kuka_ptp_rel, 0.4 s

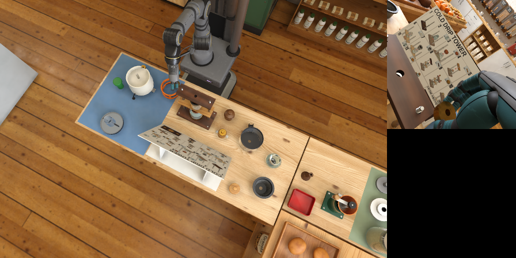R joints -23 -5 -17 75 8 74 -15, 445 68 309, 0 0 -100, 94 35 0, 23, tips 13 21 105, 18 57 106, 3 56 105. Torso joints 374. Base. Camera 848 397 1346, -23 -15 -96, -46 89 -3

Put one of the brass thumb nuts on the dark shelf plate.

PTP_REL {A1 -5.75, A2 0.27, A3 11.71, A4 2.19, A5 -12.38, A6 -2.21, A7 20.63}
GRIP(8.2)
